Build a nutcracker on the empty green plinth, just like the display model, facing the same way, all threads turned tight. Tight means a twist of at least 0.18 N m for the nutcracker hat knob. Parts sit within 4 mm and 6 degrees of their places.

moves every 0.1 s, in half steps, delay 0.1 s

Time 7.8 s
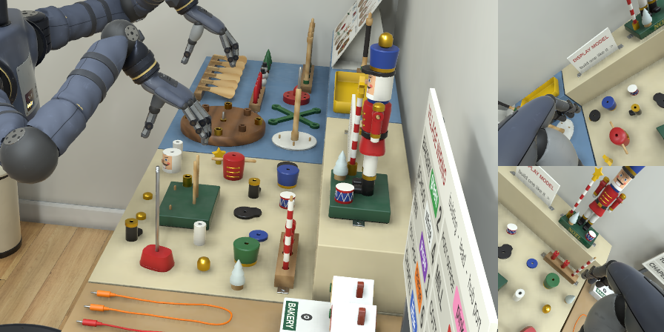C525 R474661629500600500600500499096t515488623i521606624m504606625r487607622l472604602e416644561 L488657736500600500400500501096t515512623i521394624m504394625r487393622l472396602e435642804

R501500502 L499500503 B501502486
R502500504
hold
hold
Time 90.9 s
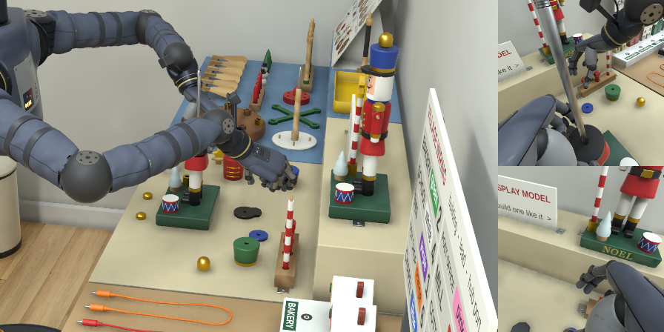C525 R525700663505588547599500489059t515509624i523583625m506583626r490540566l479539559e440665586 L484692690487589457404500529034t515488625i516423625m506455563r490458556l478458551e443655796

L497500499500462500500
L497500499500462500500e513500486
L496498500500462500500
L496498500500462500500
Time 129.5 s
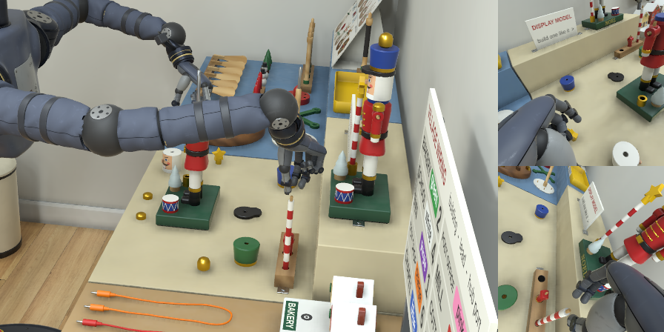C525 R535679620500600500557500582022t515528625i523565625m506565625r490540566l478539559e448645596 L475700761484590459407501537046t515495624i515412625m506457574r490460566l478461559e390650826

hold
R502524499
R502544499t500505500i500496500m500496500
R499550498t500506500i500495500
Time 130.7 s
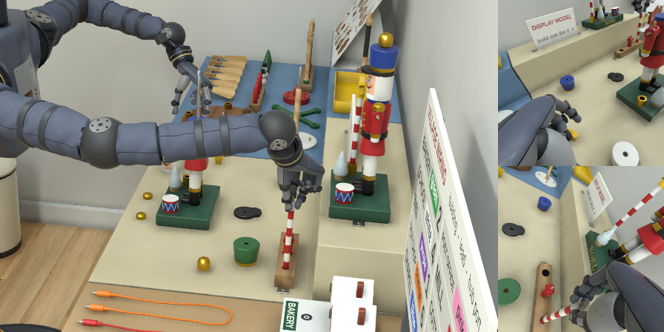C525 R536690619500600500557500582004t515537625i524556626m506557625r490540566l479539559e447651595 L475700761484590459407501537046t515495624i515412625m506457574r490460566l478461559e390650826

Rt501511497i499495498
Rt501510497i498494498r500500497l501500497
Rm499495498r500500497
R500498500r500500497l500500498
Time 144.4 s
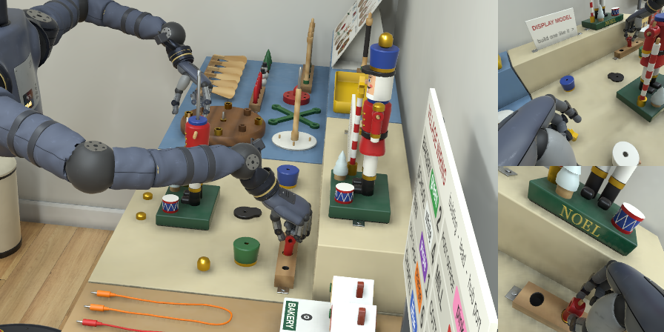C525 R538717634502598518600499490010t515529625i515565626m506543574r490540566l479539559e442661588 L475700761485590459407501537046t515495624i515412625m506457574r490460566l478461559e390650826

Rt500505498i500494498m500500499
Rt501510497i501490497m500500497r500500497l500500497
Rt501512497i502490497
Rm500500497r500500497
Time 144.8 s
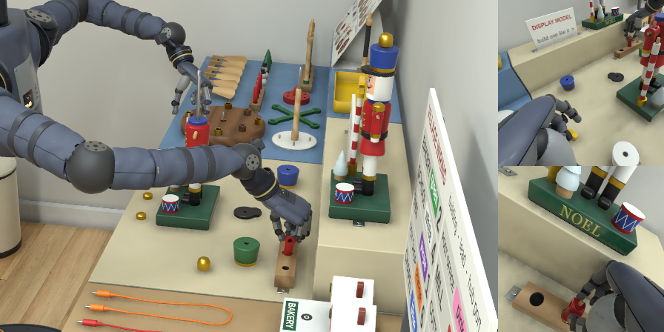C525 R538717634502598518600499490009t515530624i515563625m506543573r490540564l479539557e442661588 L475700761484590459407501537046t515495624i515412625m506457574r490460566l478461559e390650826

Rm500500497r500500497l501501498
Ri501490497m500500497l501501498
R500484500m500500497r500500497l501501498
R498466501m500500497r500500497l500500498
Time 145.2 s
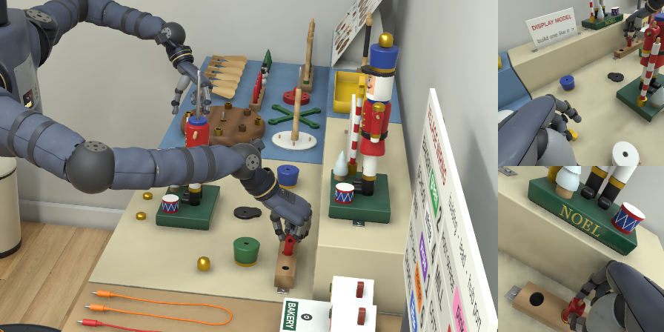C525 R538717634502598518600499490008t515530624i516563625m506544569r490540561l479540555e442660588 L475700761484590459407501537046t515495624i515412625m506457574r490460566l478461559e390650826

R494454502
R490454506m500500497r500501498l500500498
R473460522501498502500
R450464541m500500497r500501498
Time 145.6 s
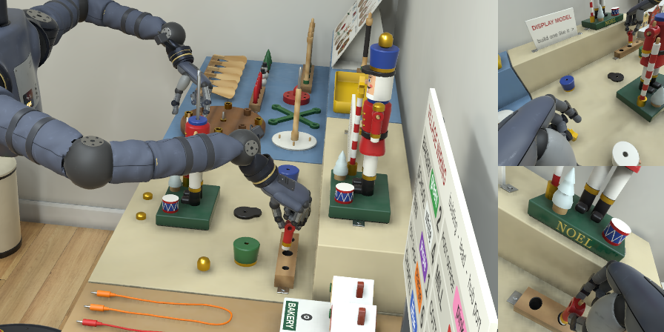C525 R536708635503598518600499490008t515530624i516563625m506544566r490541558l479540552e441656586 L475700761484590459407501537046t515495624i515412625m506457574r490460566l478461559e390650826

R433464552e486476478
R426464557m500501498r499501499l500501499
R423462554
R423460554
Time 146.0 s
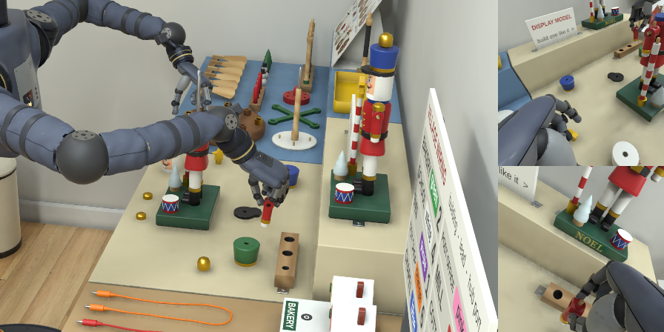C525 R521700647502598518600499491009t515530624i516563625m506544563r490542556l479541551e438652581 L475700761484590459407501537046t515495624i515412625m506457574r490460566l478461559e390650826

R421460550r500502499
R421458550500498500500e498476496
R421458549e500474500
R421458549499498503500e504474505
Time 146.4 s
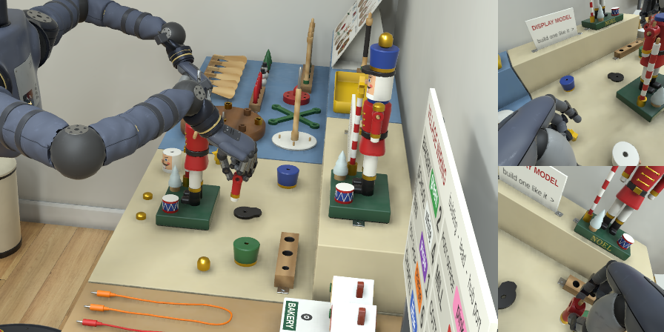C525 R504691658503598518600498491009t515530624i516563625m506545563r490543556l478542551e437647580 L475700761484590459407501537046t515495624i515412625m506457574r490460566l478461559e390650826

R422458548499496503500e506472510
R426460546 Le500500500
R439468541
R457476531501498502500
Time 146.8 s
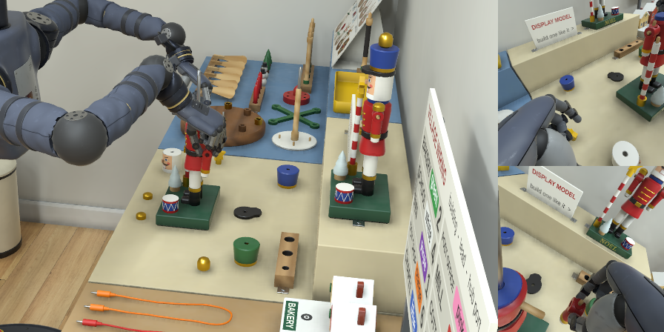C525 R487682667503598518600499493009t515530624i516563625m506545563r490543556l478541551e439641583 L475700761484590459407501537046t515495624i515412625m506457574r490460566l478461559e390650826

R475490519
hold
hold
hold
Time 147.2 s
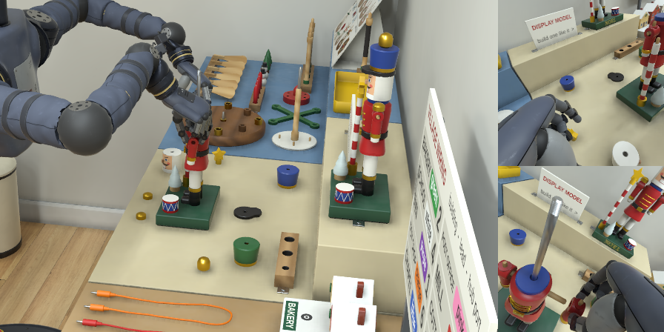C525 R483680671502598518600500494009t515530624i516563625m506545563r490543556l478541551e440640584 L475700761484590459407501537046t515495624i515412625m506457574r490460566l478461559e390650826

R498498501500500494500
R495498504500500489500
R496498506500500489500
R499500509501500493500
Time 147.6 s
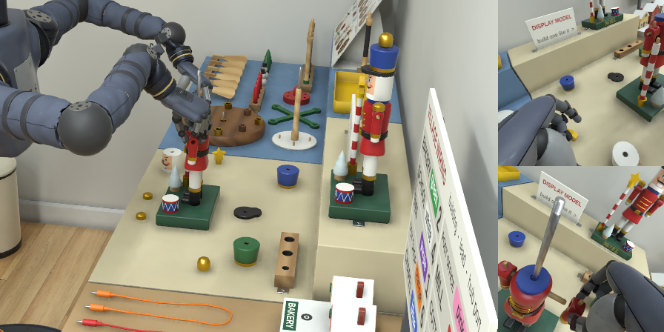C525 R483679671507598518600495494009t515530624i516563625m506545563r490543556l478541551e440640584 L475700761484590459407501537046t515495624i515412625m506457574r490460566l478461559e390650826

R499500513
R499500513
R501500508
R501500502499500498500
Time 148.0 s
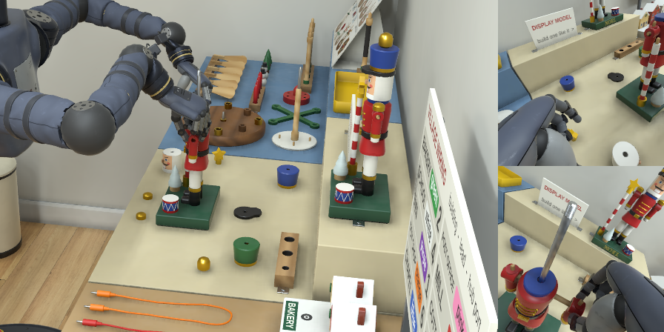C525 R483679674509598518600492494009t515530624i516563625m506545563r490543556l478541551e442640586 L475700761484590459407501537046t515495624i515412625m506457574r490460566l478461559e390650826

hold
hold
R499498509
R500498520
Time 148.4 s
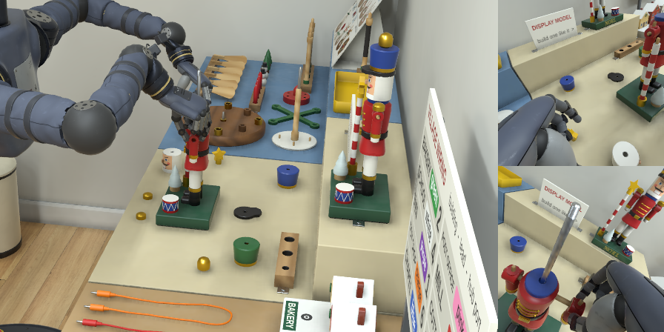C525 R483680674509598518599492494009t515530624i516563625m506545563r490543556l478541551e442640587 L475700761484590459407501537046t515495624i515412625m506457574r490460566l478461559e390650826

R501500523
R501500519
R499500513500504500500
R497502508500508500500
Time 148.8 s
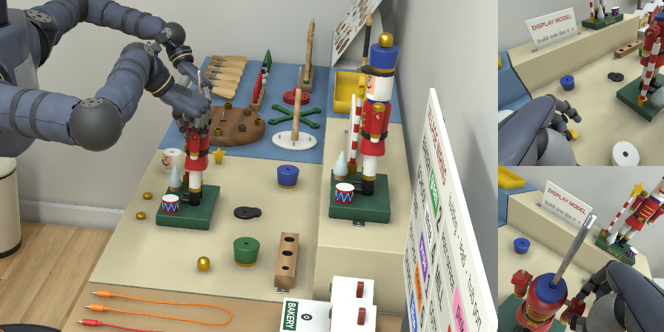C525 R483680679509598518599492493009t515530624i516563625m506545563r490543556l478541551e445640591 L475700761484590459407501537046t515495624i515412625m506457574r490460566l478461559e390650826

hold
R499500503
hold
hold
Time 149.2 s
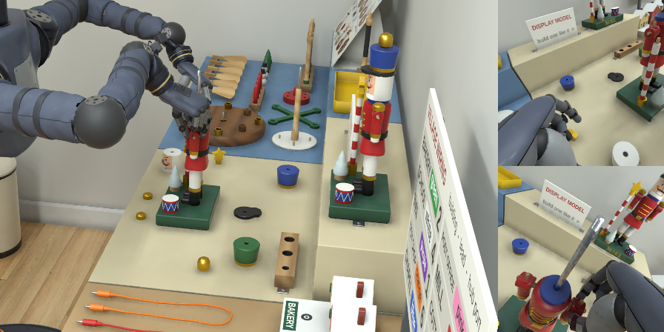C525 R483680680510598517599492490009t515530624i516563625m506545563r490543556l478541551e445640593 L475700761484590459407501537046t515495624i515412625m506457574r490460566l478461559e390650826

Rt501508498i501493498
R500500500500498500500t500503499i500497499
Rt500499500i500501500
R498498496t500498500i500502500
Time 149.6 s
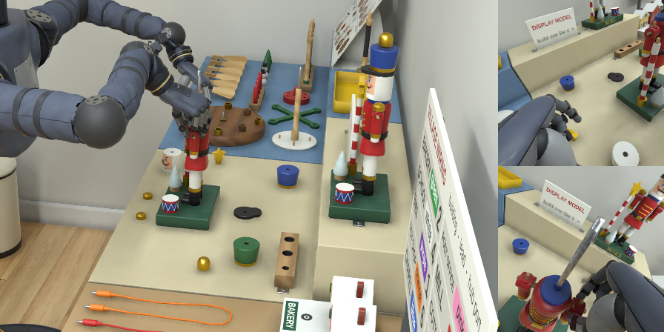C525 R483680680510598517599492491010t515530624i515564625m506545563r490543556l478541551e445640592 L475700761484590459407501537046t515495624i515412625m506457574r490460566l478461559e390650826

R497492488t500497500i500503500
R494484476t500496500i500504500
R479476461498494501500t500494500i500505500m500499505r500498504l500500503
R465472452496486502500i500504500m500498507r500499503l500499503
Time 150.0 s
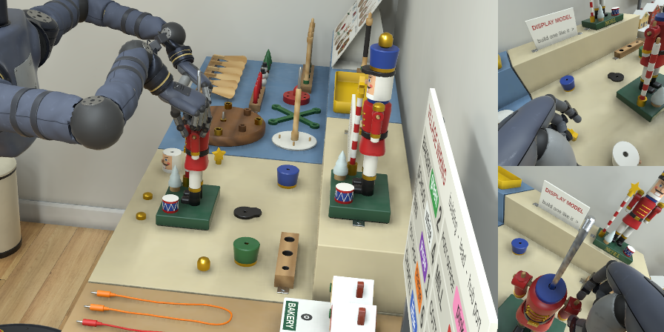C525 R481677676510598517599492492016t515526624i515568625m506545563r490543556l478542551e442639587 L475700761484590459407501537046t515495624i515412625m506457574r490460566l478461559e390650826

R448488474495476504500i500503500m500498508r500498507l501498506
R436508503493470505500m500500506r500499504l500499504
R435524527491466504500m500501504r500500504l500500503
R441532540490466502500m500501503r500500502l500500502
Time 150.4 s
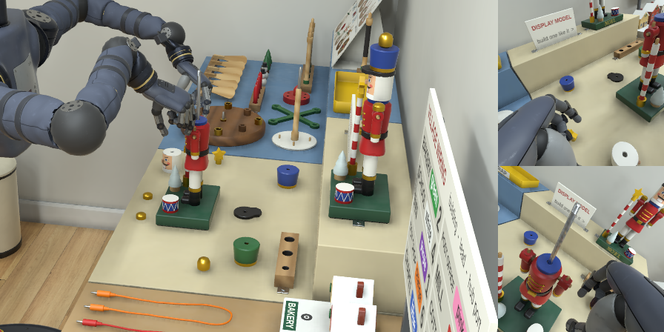C525 R469676672505599514599494511020t515522624i515572625m507543572r490541562l478540557e438639582 L475700761484590459407501537046t515495624i515412625m506457574r490460566l478461559e390650826

R451532542492470501500r500500502e518502523
R464526537494476502500
R481514521496486502500r500500502l500500501
Rr500499501
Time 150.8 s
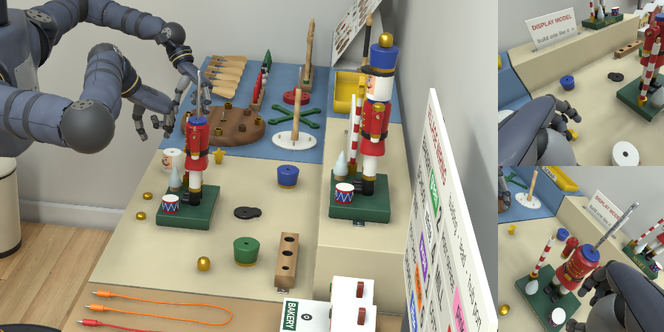C525 R459683680501600509595496532021t515522624i515572625m507543574r490541565l478540558e442640587 L475700761484590459407501537046t515495624i515412625m506457574r490460566l478461559e390650826

R500500500r500499501
Rl501499501
hold
Rt500496501i500505501m499500504
Rt500486502i501515502m499504521
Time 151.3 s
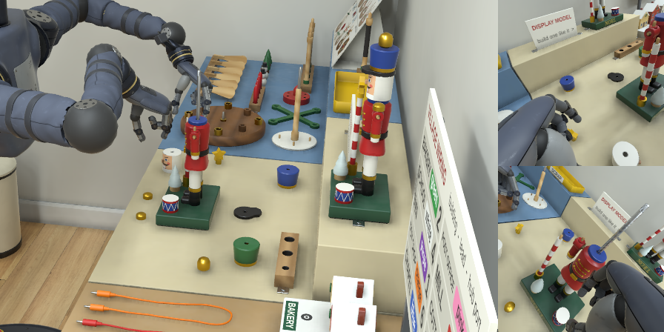C525 R459683681501600509595496532022t515521624i515573625m506543575r490540566l479539560e442640587 L475700761484590459407501537046t515495624i515412625m506457574r490460566l478461559e390650826

Rt500477501i503525501m498525542
Rt501474499i507526498m498548544
Rt501479497m500557527
Ri505509497m502535508
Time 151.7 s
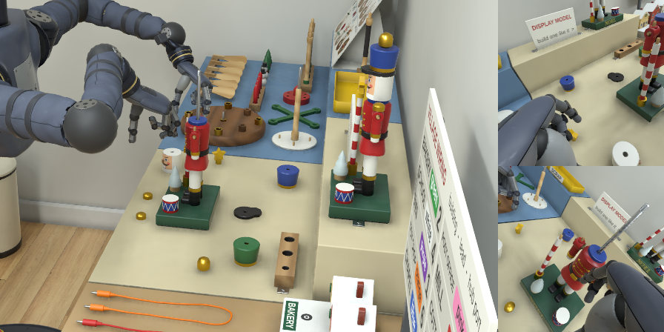C525 R459683681501600509595496532087t515493625i521602625m504587625r490540566l479539560e442640587 L475700761484590459407501537046t515495624i515412625m506457574r490460566l478461559e390650826

Ri502504499m502519500
hold
R499502503500498500500t500506501i500496501m501496500
R490512522498488501500t500515501i500485501m500487500
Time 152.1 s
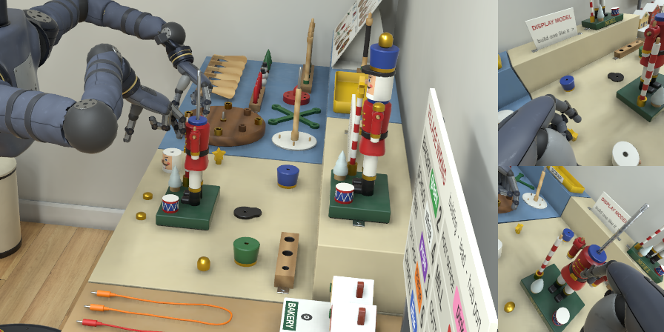C525 R459683681501600509594496533096t516490623i523605625m506604625r490540566l479539560e442640587 L475700761484590459407501537046t515495624i515412625m506457574r490460566l478461559e390650826

R478528546494476500500t499515501i500486501
R477542568491470499500t499512500i501488500m500488500
R484552581493468499500t500512500i501488500m500488500
R490570574493470499500t500514500i500488500m500488500e531530567
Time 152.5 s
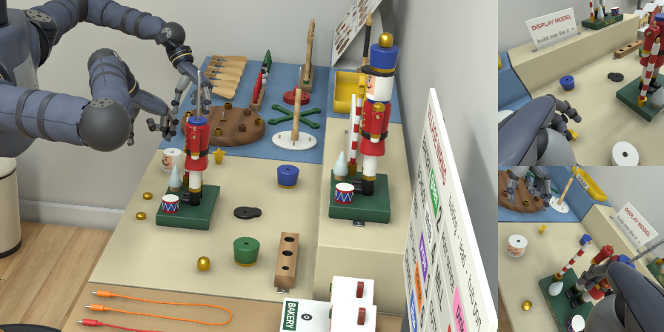C525 R455692694500600503585499552065t515507624i524587626m506587625r490540566l479539560e449644599 L475700761484590459407501537046t515495624i515412625m506457574r490460566l478461559e390650826

R494586557496476500500t500513500i500488500m500488500
R495596539497484499500t500501500i500499500m500499500
R497598523499490498500t500504500i500497500m500498500r500500499l500500499
R498586512t500502500i500495500m500495500r499500500l500501500
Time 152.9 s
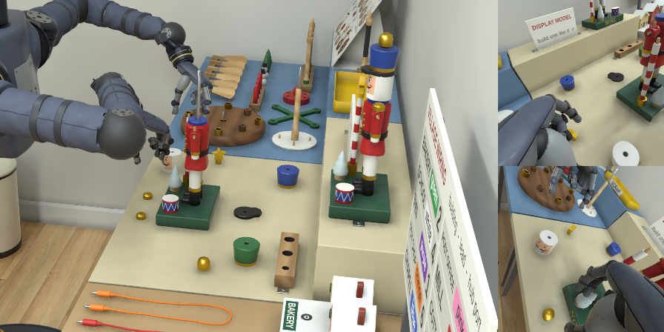C525 R454712704500600500577500563048t515516625i524579626m506579625r490540566l479539560e452656609 L475700761484590459407501537046t515495624i515412625m506457574r490460566l478461559e390650826

R499566503i500495500m500495500r500500501e495540504
R499538498500500500500t500499500i500499500m500499500r500500501
R500514500t500505499i500498499m500499499r500500499l500500499
Rt500501500i500499500m500499500r500500499l500499500
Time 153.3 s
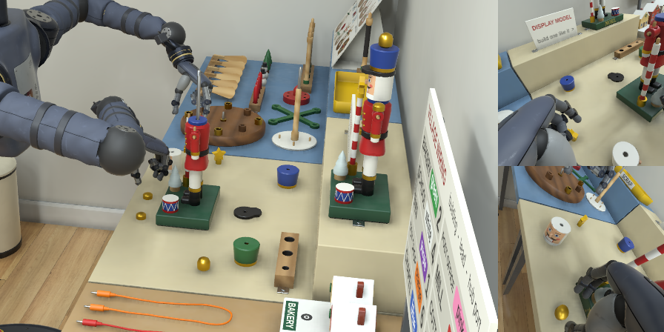C525 R454721704500600500577500564040t515519624i524574625m506575625r490540566l479540560e452662610 L475700761484590459407501537046t515495624i515412625m506457574r490460566l478461559e390650826

Rt500503500i500498500
R499500498t501506499i499496500m500497500r500501498l500500499
R499518498t500499500i499500500m500499500r500500501l501500500
R502540499t500501500i500498500m500498500r500500501
R503548501t500502500i501496500m500496500l500500501
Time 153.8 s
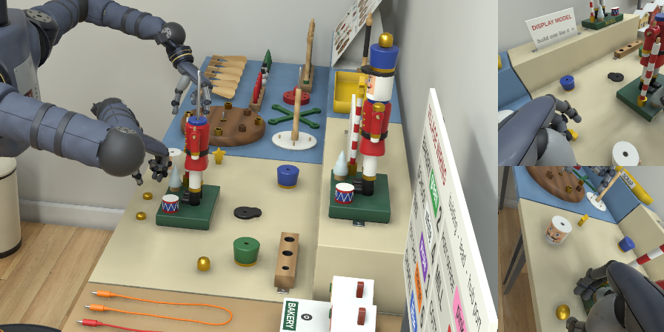C525 R454724704500600500577500564034t515523624i523571625m506572625r490540565l479539559e451665610 L475700761484590459407501537046t515495624i515412625m506457574r490460566l478461559e390650826

R500544500t500504500
R500528500i500495500m500496500
Rt500503500i500495500m500496500
Rt500503500i500495500m500496500
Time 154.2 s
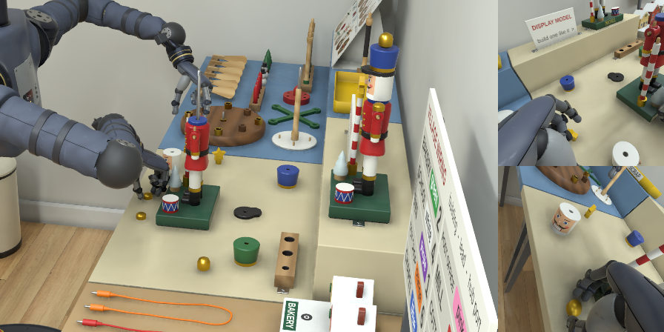C525 R454732704500600500577500564026t515526624i524566625m506568625r490540566l478539560e450669610 L475700761484590459407501537046t515495624i515412625m506457574r490460566l478461559e390650826

Rt500503500i500495500m500496500
Rt500503500i500495500m500496500
Rt500498500i499500500m500496500
Rm500496500
